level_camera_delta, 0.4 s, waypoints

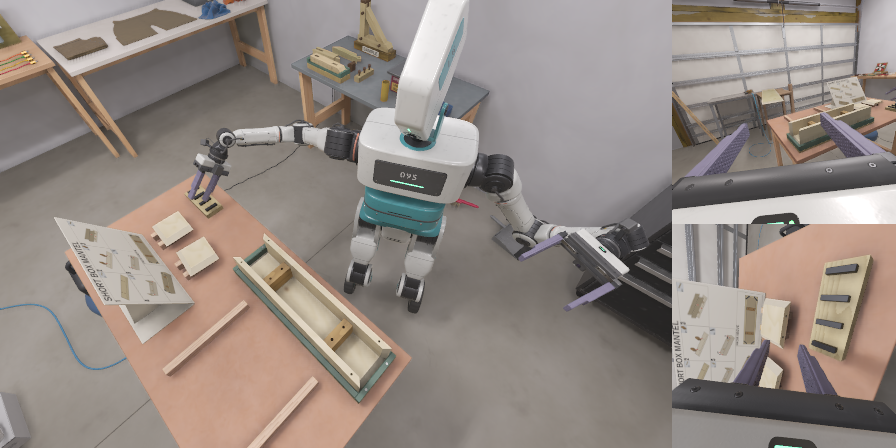R -561 898 800, -52 68 -52, 48 74 47, 51. L 483 675 322, -91 7 -41, -41 -1 91, 128. Base. Camera 1015, -2 81 59, 100 2 0

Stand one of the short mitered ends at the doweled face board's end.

R467514538494500507500 L500500500500500500500 B500500500
